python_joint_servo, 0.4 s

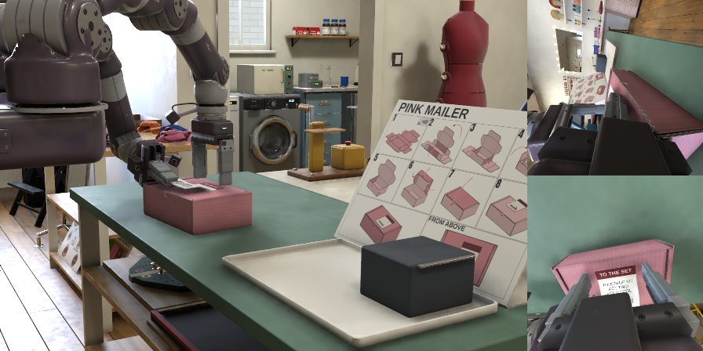R joints -43 63 23 38 0 56 36, 465 181 93, 0 -1 -100, 11 -99 1, 94. L joints 38 49 72 37 -125 -88 -72, 376 207 88, 10 -96 -25, -2 25 -97, 0. Torso joints 847. Base. Camera -152 -1120 357, 49 85 -18, 87 -50 0
right.servo_j([-0.742, 1.094, 0.404, 0.663, -0.004, 0.981, 0.635])
right.gripper.move(0.094)
left.servo_j([0.669, 0.853, 1.263, 0.637, -2.183, -1.535, -1.256])
left.gripper.move(0.000)
torso.move(0.847)
base.move(0.000, 0.000, 0.000)

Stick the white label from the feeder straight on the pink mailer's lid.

right.servo_j([-0.741, 1.124, 0.383, 0.669, -0.004, 0.964, 0.634])
right.gripper.move(0.093)
left.servo_j([0.669, 0.855, 1.262, 0.636, -2.184, -1.536, -1.256])
